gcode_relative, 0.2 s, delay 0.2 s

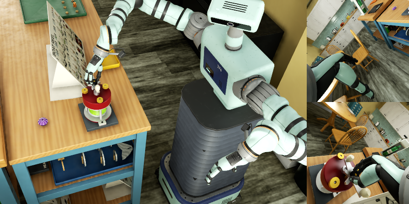R 585 -159 187, -1 -1 -100, 90 43 -1, 15, tips 15 27 104, 20 54 105, 4 55 105. L 356 448 249, 0 0 -100, -100 0 0, 81, tips 13 10 103, 18 -89 104, 3 -90 105. Base. Camera 854 865 1188, -33 -60 -73, -91 40 8

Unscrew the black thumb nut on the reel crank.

T1 G91 G1 X0.1 Y0.1 Z0.3 A0.2 B-0.2 C17.8 S2.3
T1 M100 (thumb) 1.0 -13.3 4.6
T1 M100 (index) 1.5 7.9 1.8
T1 M100 (middle) -0.8 7.2 2.6
